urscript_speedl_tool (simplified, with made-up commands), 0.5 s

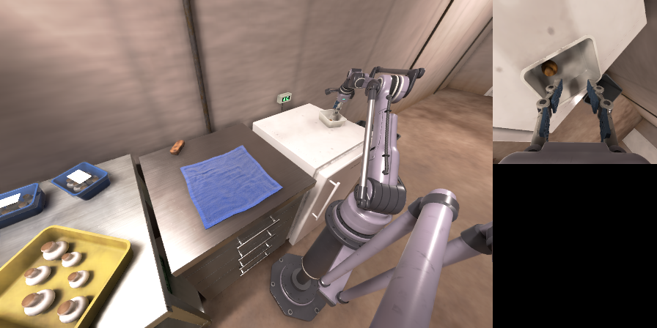R 544 445 957, 11 91 39, 22 -40 89, 46. Camera 521, 0 69 73, 100 0 0

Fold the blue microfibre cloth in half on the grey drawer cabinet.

speedl(in_tool([0.104, -0.068, -0.123, 0.08, -0.07, 0.34]), a=5)
rq_move(145)
